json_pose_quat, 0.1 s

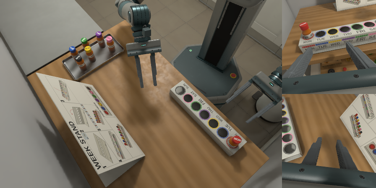R 686 -16 142, 49 56 -66, 76 -66 0, 41. L 519 320 65, 87 -24 -44, -27 -96 0, 96. Base. Camera 981 245 835, -31 -33 -89, -65 76 -5
{"right": {"position": [0.686, -0.016, 0.142], "rotation": [0.170, -0.830, -0.379, -0.373], "gripper": 0.041}, "left": {"position": [0.519, 0.320, 0.065], "rotation": [0.070, 0.840, -0.115, 0.525], "gripper": 0.096}, "base": [0.000, 0.000, 0.000]}

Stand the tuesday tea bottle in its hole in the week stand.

{"right": {"position": [0.695, -0.090, 0.141], "rotation": [0.153, -0.849, -0.338, -0.376]}, "left": {"rotation": [0.069, 0.840, -0.115, 0.525]}}
